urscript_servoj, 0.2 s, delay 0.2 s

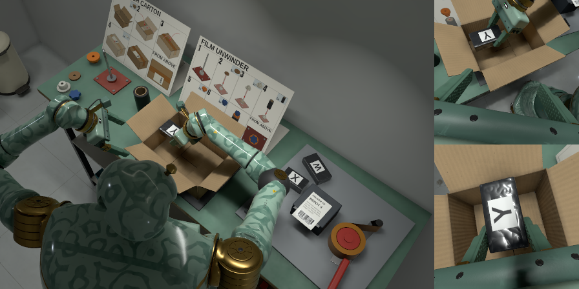R joints 72 15 -74 84 -136 77 -19, 540 46 119, 24 46 -85, 88 -47 -1, 55. L joints 55 61 -34 131 -118 94 -32, 409 182 262, 27 -55 -79, -90 -43 -1, 110. Torso joints 369. Base. Camera -237 -253 1312, 54 12 -83, 22 -98 1
servoj([1.2612, 0.2651, -1.2850, 1.4649, -2.3726, 1.3508, -0.3384]) # right
rq_move(127) # right
servoj([0.9599, 1.0593, -0.5932, 2.2800, -2.0623, 1.6377, -0.5651]) # left
rq_move(0) # left
set_torso([0.369])
set_base([0.000, 0.000, 0.0000])

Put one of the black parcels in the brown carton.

servoj([1.1185, 0.2292, -1.2897, 1.3536, -2.4269, 1.2081, -0.3753]) # right
rq_move(150) # right
servoj([0.9647, 1.0594, -0.5913, 2.2812, -2.0601, 1.6418, -0.5640]) # left
set_torso([0.368])
set_base([0.000, 0.000, -0.0001])
